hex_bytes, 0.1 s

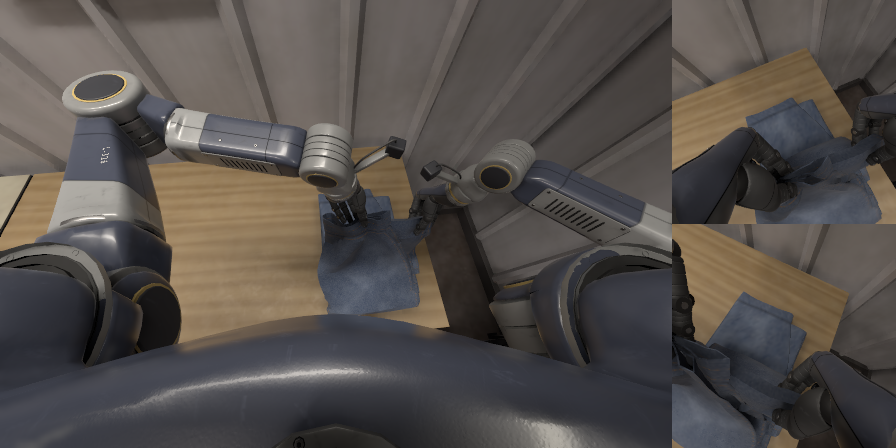R 197 518 224, -23 83 -51, -10 50 86, 5, tips 12 33 125, 22 53 126, 3 54 127, -13 49 122, -28 49 109. L 61 466 223, 36 84 -41, 13 -48 -87, 4, tips 14 -34 126, 21 -51 126, 4 -53 127, -13 -48 122, -28 -49 110. Base. Head 0 66. Camera 1565, 0 91 41, 100 0 0

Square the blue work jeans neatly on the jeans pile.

7F184C8137F280A807FFF80080080080080080080080080080080080080080080080779F817800800800FFF800800800800800800800800800800800800800800800800800800800800
